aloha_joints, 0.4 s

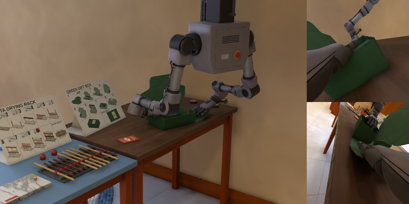R joints -2 19 89 65 -81 -86, 373 -254 782, 3 16 -99, 16 97 16, 29, tips 55 104 74, 30 143 97, 5 154 102, -20 145 98, -44 122 85. L joints 4 6 86 71 -90 -90, 386 107 820, 0 -47 -88, -1 88 -47, 0, tips 53 -105 75, 20 -39 109, 5 -50 118, -14 -87 125, -29 -50 105. Torso joints 551. Base. Camera -1662 1582 1707, 79 -55 -28, -57 -82 0
[0.064, 0.101, 1.493, 1.235, -1.568, -1.579, 0.00, 0.053, -0.105, 0.075, 0.020, -0.039, 0.109, 0.005, -0.050, 0.118, -0.014, -0.087, 0.125, -0.029, -0.050, 0.105, -0.032, 0.332, 1.549, 1.141, -1.419, -1.497, 0.31, 0.055, 0.104, 0.074, 0.030, 0.143, 0.097, 0.005, 0.154, 0.102, -0.020, 0.145, 0.098, -0.044, 0.122, 0.085, 0.551, 0.000, 0.000, 0.000]

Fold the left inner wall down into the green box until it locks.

[0.060, 0.100, 1.482, 1.234, -1.558, -1.594, 0.00, 0.052, -0.105, 0.075, 0.020, -0.037, 0.107, 0.005, -0.050, 0.118, -0.014, -0.087, 0.125, -0.029, -0.050, 0.105, -0.011, 0.309, 1.457, 1.125, -1.391, -1.566, 0.32, 0.055, 0.105, 0.074, 0.030, 0.144, 0.095, 0.005, 0.155, 0.100, -0.020, 0.145, 0.098, -0.044, 0.122, 0.086, 0.550, 0.000, 0.000, 0.000]
